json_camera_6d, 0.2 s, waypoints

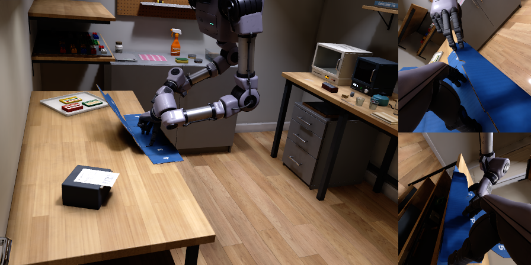R -200 -84 1672, -59 80 11, 11 22 -97, 87, tips 15 -3 124, 25 96 126, 5 102 125, -11 40 66, -27 37 60. L -214 20 1519, -33 88 34, 36 45 -82, 88, tips 15 6 124, 25 -98 125, 5 -97 125, -11 -40 66, -27 -38 60. Base. Camera 1485, 11 -91 -40
{"right": {"position": [-0.200, -0.084, 1.672], "rotation": [0.796, 0.563, 0.224, 0.114, 0.224, -0.968], "gripper": 0.087, "thumb": [0.015, -0.003, 0.124], "index": [0.025, 0.096, 0.126], "middle": [0.005, 0.102, 0.125], "ring": [-0.011, 0.040, 0.066], "little": [-0.027, 0.037, 0.060]}, "left": {"position": [-0.214, 0.020, 1.519], "rotation": [0.874, 0.143, 0.464, 0.359, 0.453, -0.816], "gripper": 0.088, "thumb": [0.015, 0.006, 0.124], "index": [0.025, -0.098, 0.125], "middle": [0.005, -0.097, 0.125], "ring": [-0.011, -0.040, 0.066], "little": [-0.027, -0.038, 0.060]}, "base": [0.000, 0.000, 0.000]}

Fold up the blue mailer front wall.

{"right": {"position": [-0.181, -0.090, 1.698], "rotation": [0.808, 0.534, 0.248, 0.143, 0.231, -0.962], "gripper": 0.087, "thumb": [0.015, -0.003, 0.124], "index": [0.025, 0.096, 0.126], "middle": [0.005, 0.100, 0.126], "ring": [-0.011, 0.040, 0.066], "little": [-0.027, 0.037, 0.060]}, "left": {"position": [-0.212, 0.030, 1.525], "rotation": [0.878, 0.144, 0.457, 0.357, 0.440, -0.824], "gripper": 0.091, "thumb": [0.016, 0.007, 0.124], "index": [0.025, -0.101, 0.125], "middle": [0.005, -0.097, 0.125], "ring": [-0.011, -0.040, 0.066], "little": [-0.027, -0.038, 0.059]}, "base": [0.000, 0.000, 0.000]}
